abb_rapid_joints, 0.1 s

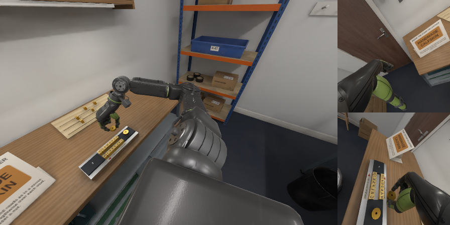R joints 35 74 -27 108 97 -68 -28, 431 -319 112, 1 1 -100, 61 79 2, 15, tips 15 25 124, 15 65 126, 7 44 67, -10 41 60, -21 40 54. L joints 100 81 -49 121 94 -104 39, 349 351 345, 0 0 -100, -100 0 0, 96, tips 15 12 123, 21 -106 124, 4 -106 125, -13 -107 122, -28 -104 102. Torso joints 361. Base. Head -70 42. Camera 49 -79 536, 25 -69 -67, -94 -34 0
T_ROB_R: MoveAbsJ [34.7,73.6,-27.3,108.5,97.0,-68.3,-28.2], vmax, fine, tool0;
T_ROB_R: g_MoveTo 14.8;
T_ROB_R: Set_thumb [15.4,25.0,124.5];
T_ROB_R: Set_index [15.3,65.3,126.0];
T_ROB_R: Set_middle [6.8,44.3,67.0];
T_ROB_R: Set_ring [-9.9,41.3,59.8];
T_ROB_R: Set_little [-21.1,40.2,54.1];
T_ROB_L: MoveAbsJ [99.7,81.0,-49.2,121.0,93.7,-104.0,39.1], vmax, fine, tool0;
T_ROB_L: g_MoveTo 96.0;
T_ROB_L: Set_thumb [15.1,12.0,123.1];
T_ROB_L: Set_index [21.1,-105.7,124.2];
T_ROB_L: Set_middle [4.0,-106.2,125.3];
T_ROB_L: Set_ring [-12.5,-106.9,121.5];
T_ROB_L: Set_little [-28.1,-104.4,102.2];
Set_torso [360.7];
Set_base [0.0,0.0,0.0];
Set_head [-70.0,42.3];

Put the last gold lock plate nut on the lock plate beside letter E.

T_ROB_R: MoveAbsJ [41.2,63.8,-30.8,108.6,94.4,-75.4,-30.1], vmax, fine, tool0;
T_ROB_R: g_MoveTo 0.0;
T_ROB_R: Set_thumb [15.6,30.4,123.4];
T_ROB_R: Set_index [16.0,59.0,124.6];
T_ROB_R: Set_middle [6.8,44.4,67.2];
T_ROB_R: Set_ring [-10.0,41.3,59.8];
T_ROB_R: Set_little [-20.8,40.2,54.4];
Set_base [0.0,0.1,0.0];
